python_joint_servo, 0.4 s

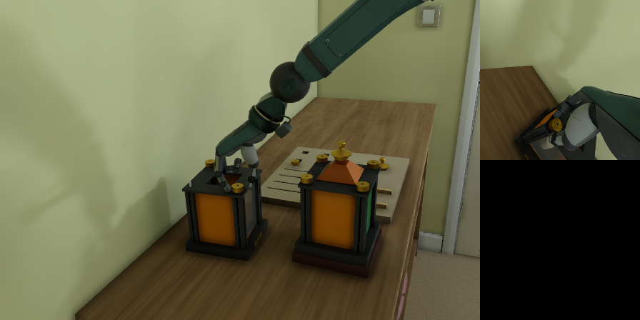R joints 32 44 86 14 -2, 631 -347 954, -2 -1 -100, 86 -51 -1, 14, tips 9 26 124, 21 67 125, 6 45 70. Torso joints 662. Base. Camera 910 432 1353, -32 -87 -38, -93 37 -6
arm.servo_j([0.567, 0.767, 1.504, 0.237, -0.037])
arm.gripper.move(0.014)
arm.move_thumb(0.009, 0.026, 0.124)
arm.move_index(0.021, 0.067, 0.125)
arm.move_middle(0.006, 0.045, 0.070)
torso.move(0.662)
base.move(0.000, 0.000, 0.000)

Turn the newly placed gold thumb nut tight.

arm.servo_j([0.567, 0.768, 1.503, 0.238, -0.037])
arm.gripper.move(0.000)
arm.move_thumb(0.008, 0.044, 0.123)
arm.move_index(0.025, 0.050, 0.122)
arm.move_middle(0.006, 0.044, 0.069)
